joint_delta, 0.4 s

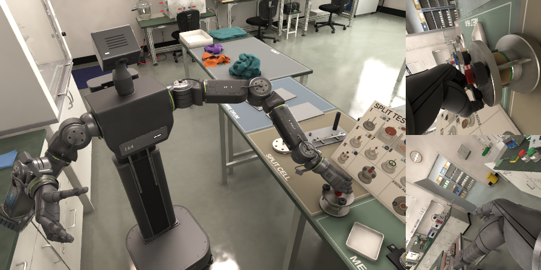R joints 16 54 19 141 48 -67 132, 476 -270 409, 69 73 4, 71 -65 -27, 81, tips 13 -10 103, 18 89 104, 3 90 105, -11 90 102, -24 88 86. L joints 90 61 -121 73 13 -29 35, 644 538 88, 34 75 -57, -91 41 0, 9, tips 13 -25 104, 12 -56 105, 6 -37 53, -8 -36 47, -18 -35 43. Torso joints 744. Base. Camera 936 -198 852, -70 39 -60, 54 84 -8

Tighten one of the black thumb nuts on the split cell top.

L501499500501502498499505t500504501i500496500m500500500r500500500l501501501 B500500500
